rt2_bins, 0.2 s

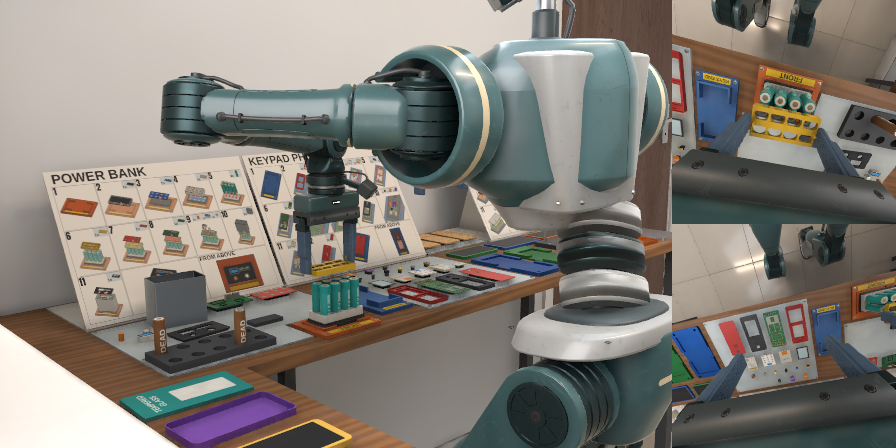R 347 -140 216, 0 0 -100, 0 100 0, 110. L 370 124 106, 0 0 -100, -1 100 0, 86. Base. Camera -625 949 402, 75 -64 -17, -65 -76 -2

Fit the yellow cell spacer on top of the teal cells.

0 128 128 128 128 128 128 0 126 128 128 128 127 126 70 128 128 128
